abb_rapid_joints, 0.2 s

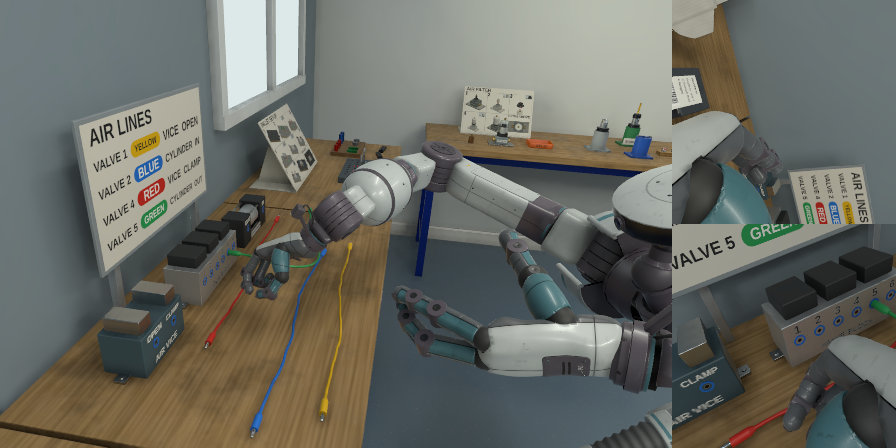R joints 148 48 -104 102 -117 65 -48, 914 -186 92, 41 52 -75, 60 -77 -21, 8, tips 24 38 133, 27 78 136, 9 54 93. L joints 87 54 2 132 -103 69 -45, 640 219 393, 34 -93 16, -87 -24 43, 119, tips 21 13 152, 30 -130 154, 6 -130 154. Torso joints 229. Base. Camera 829 668 657, -9 -91 -41, -100 8 5
T_ROB_R: MoveAbsJ [147.9,48.2,-104.4,102.1,-116.7,65.4,-48.3], vmax, fine, tool0;
T_ROB_R: g_MoveTo 7.6;
T_ROB_R: Set_thumb [24.2,38.3,133.5];
T_ROB_R: Set_index [26.5,78.4,135.5];
T_ROB_R: Set_middle [8.8,54.2,92.6];
T_ROB_L: MoveAbsJ [86.8,54.4,1.6,131.6,-102.7,68.6,-44.9], vmax, fine, tool0;
T_ROB_L: g_MoveTo 119.0;
T_ROB_L: Set_thumb [21.4,13.5,151.9];
T_ROB_L: Set_index [29.9,-129.6,153.6];
T_ROB_L: Set_middle [5.8,-130.1,154.5];
Set_torso [229.0];
Set_base [0.0,0.0,0.0];

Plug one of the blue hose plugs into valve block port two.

T_ROB_R: MoveAbsJ [147.8,46.9,-105.1,104.0,-118.1,60.3,-52.0], vmax, fine, tool0;
T_ROB_R: Set_thumb [24.3,38.2,133.4];
T_ROB_R: Set_middle [8.8,54.3,92.5];
T_ROB_L: MoveAbsJ [86.7,54.3,1.6,131.7,-102.8,68.6,-44.8], vmax, fine, tool0;
